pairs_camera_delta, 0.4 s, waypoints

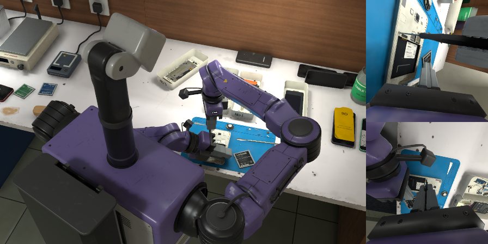R 90 7 1422, 0 66 75, -11 -74 66, 7. L 143 100 1422, 88 26 40, 47 -54 -69, 0. Base. Camera 1165, 0 -66 -75

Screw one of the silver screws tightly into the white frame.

R: position x=-1 y=+2 z=+1 rotation rx=+0.1 ry=+41.2 rz=+46.5 grip=-7 | L: position x=+0 y=-1 z=+1 | base forward=+0 left=+0 turn_left=+0.0
